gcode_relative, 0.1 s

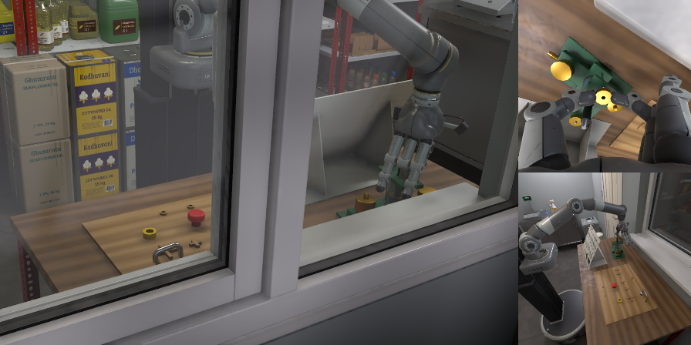R 780 165 965, 1 -4 -100, 41 -91 4, 22, tips 0 -26 158, 30 105 172, 0 20 160, -30 104 172. Base. Camera 1800 -945 1641, -75 51 -43, 54 84 6

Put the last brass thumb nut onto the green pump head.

G91 G1 X0.3 Y0.4 Z-0.1 A0.0 B0.0 C0.0 S7.3
